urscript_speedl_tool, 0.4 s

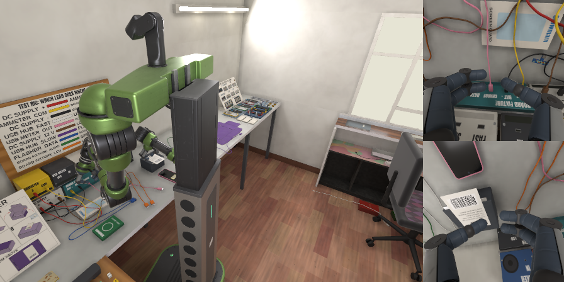R -385 831 1205, -23 96 17, -67 -3 -74, 20, tips 0 -19 129, 12 18 131, -12 18 130. L -655 844 982, -5 99 14, -64 8 -76, 22, tips 0 20 130, 12 -19 131, -12 -18 131. Base. Camera 1757, 1 50 86, 100 -2 0

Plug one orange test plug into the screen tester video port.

speedl(in_tool([0.000, 0.000, 0.000, 0.00, 0.00, 0.00]), a=5) # right
rq_move(216) # right
set_thumb([0.000, 0.000, 0.000]) # right
set_index([0.000, 0.000, 0.000]) # right
set_middle([0.000, 0.000, 0.000]) # right
speedl(in_tool([0.018, 0.007, -0.017, -0.06, -0.03, 0.01]), a=5) # left
rq_move(212) # left
set_thumb([0.000, 0.000, 0.000]) # left
set_index([0.000, 0.000, 0.000]) # left
set_middle([0.000, 0.000, 0.000]) # left
set_base([0.000, 0.000, 0.000])
